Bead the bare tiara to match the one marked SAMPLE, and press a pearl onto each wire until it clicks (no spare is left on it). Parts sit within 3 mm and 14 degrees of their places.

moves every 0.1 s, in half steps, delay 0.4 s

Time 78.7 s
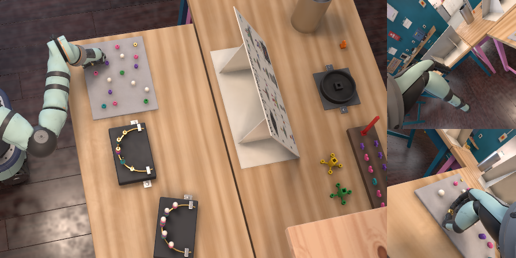C568 R459972487500600500591500541004t515527590i515550591m505537562e429929403 L418893579500600500406500466081t513510603i518411604m503410605e348889611

hold
R498494499i500498500m500500499
R498488499t500501499
R499482498
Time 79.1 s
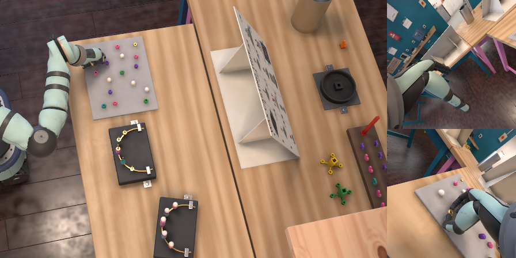C568 R459972487500600500591500541005t514526591i515550591m506537560e429929403 L418893579500600500406500466081t513510603i518411604m503410605e348889611

R500476492t500502499i500498499
R507464473
R515452450
R520448433
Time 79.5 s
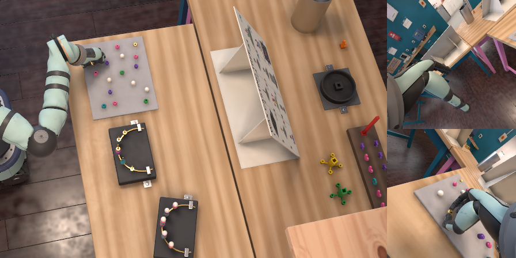C568 R459971487500600500591500541004t514526590i515549592m506537559e429928402 L418893579500600500406500466081t513510603i518411604m503410605e348889611

R523446421
R525446416
R525450414
R526452412500500500500
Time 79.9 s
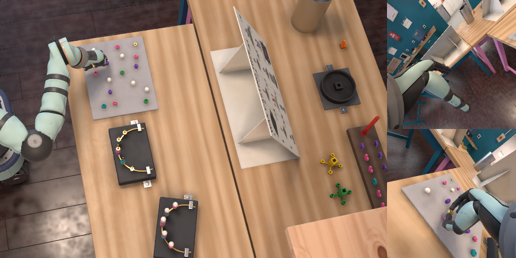C568 R462962477500600500591500541004t515526590i515549592m506537559e425921394 L418893579500600500406500466081t513510603i518411604m503410605e348889611

R526454412
R526456412
R528458410
R527462408
